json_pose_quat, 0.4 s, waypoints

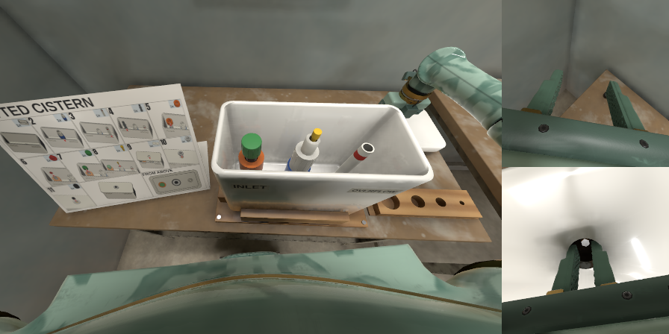R 564 -512 40, 1 0 -100, -11 -99 0, 17. L 598 493 371, 73 37 -57, 45 -89 0, 56. Base. Camera 183 -5 503, 47 -4 -88, -8 -100 0
{"right": {"position": [0.564, -0.512, 0.040], "rotation": [0.000, 0.998, -0.057, 0.004], "gripper": 0.017}, "left": {"position": [0.598, 0.493, 0.371], "rotation": [0.108, -0.862, -0.205, -0.451], "gripper": 0.056}, "base": [0.000, 0.000, 0.000]}

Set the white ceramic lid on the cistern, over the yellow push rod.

{"right": {"position": [0.564, -0.511, 0.056], "gripper": 0.030}, "left": {"position": [0.599, 0.493, 0.371]}, "base": [0.000, 0.000, 0.001]}
